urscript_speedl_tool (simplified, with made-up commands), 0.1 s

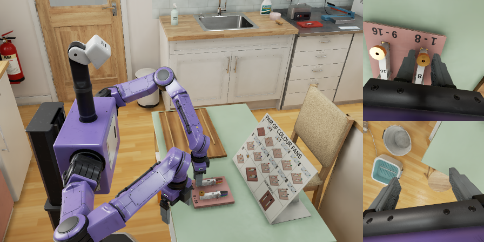R -8 859 739, 0 100 0, 66 0 75, 94. L 83 1054 1083, 0 100 0, -17 0 99, 33. Base. Camera 1910, 1 56 83, 100 -1 0

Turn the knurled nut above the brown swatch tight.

right: speedl(in_tool([0.000, 0.000, 0.000, 0.00, 0.00, 0.00]), a=5)
right: rq_move(0)
left: speedl(in_tool([0.005, -0.003, 0.000, -0.01, 0.00, -2.01]), a=5)
left: rq_move(166)
set_base([0.000, 0.000, 0.00])
